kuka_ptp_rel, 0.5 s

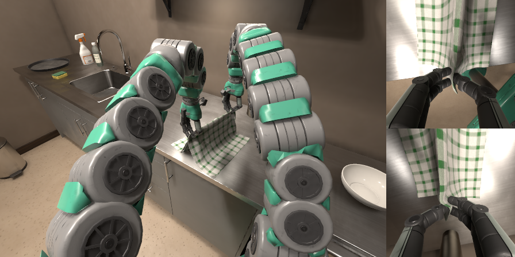R joints 36 12 -11 12 17 31 -47, 649 -431 136, 2 0 -100, 91 42 1, 0, tips 0 -10 144, 12 3 146, -12 3 146. L joints -82 12 24 6 -38 34 62, 540 -194 138, 1 -1 -100, -91 -41 0, 0, tips 0 11 146, 12 -6 148, -12 -5 147. Camera 31 -28 593, 74 -25 -63, -32 -95 0

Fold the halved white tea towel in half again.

R: PTP_REL {A1 -0.70, A2 -4.62, A3 -1.68, A4 2.44, A5 6.05, A6 0.73, A7 17.88}
R: GRIP(0.6)
L: PTP_REL {A1 8.87, A2 -2.15, A3 -2.55, A4 0.49, A5 -1.38, A6 1.34, A7 -23.53}
